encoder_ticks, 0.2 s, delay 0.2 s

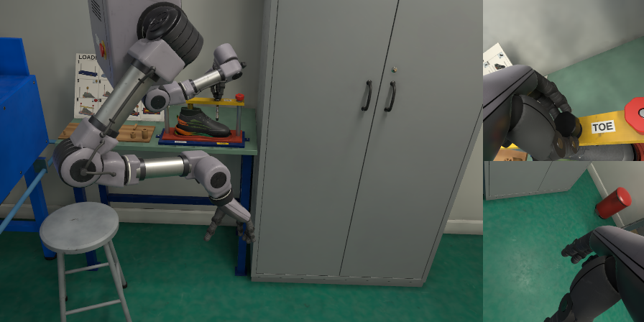R joints -50 6 130 0 -60 0, 143 -299 883, -28 -9 -96, 96 6 -29, 96, tips 15 -12 123, 26 105 124, 5 106 125, -16 106 122, -40 102 103. L joints 7 7 100 -31 -104 79, 425 415 994, 0 0 -100, -3 -100 0, 29, tips 14 -25 124, 22 -69 125, 5 -70 125, -12 -42 56, -28 -39 51. Torso joints 599. Base. Camera -258 -1154 1691, 39 76 -51, 90 -43 4
1475,2117,3531,2048,1370,2048,96,15,-12,123,26,105,124,5,106,125,-16,106,122,-40,102,103,2131,2129,3191,1698,866,2942,29,14,-25,124,22,-69,125,5,-70,125,-12,-42,56,-28,-39,51,599,0,0,2048

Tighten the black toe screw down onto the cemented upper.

1475,2117,3531,2048,1370,2048,96,15,-12,123,26,105,124,5,106,125,-16,106,122,-40,102,103,1972,2268,3361,1965,1118,2578,14,17,-51,116,21,-56,122,5,-56,121,-12,-42,56,-27,-40,51,599,0,0,2048
